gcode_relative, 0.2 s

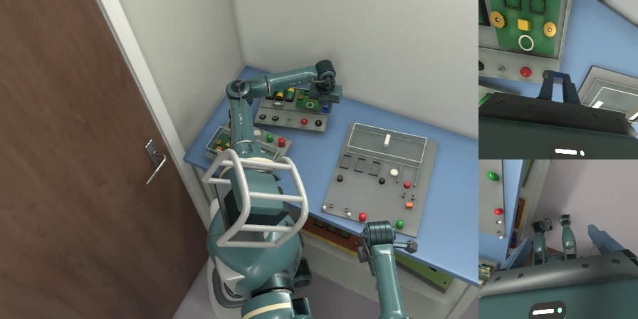R 334 -113 1103, 0 0 -100, 0 -100 0, 110. L 370 564 938, 0 0 -100, 88 -47 0, 18. Base. Camera 93 -585 2477, -4 55 -84, 98 -15 -15

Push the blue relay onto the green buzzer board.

T2 G91 G1 X-14.1 Y44.6 Z0.1 A0.3 B-0.1 C3.2 S0.2
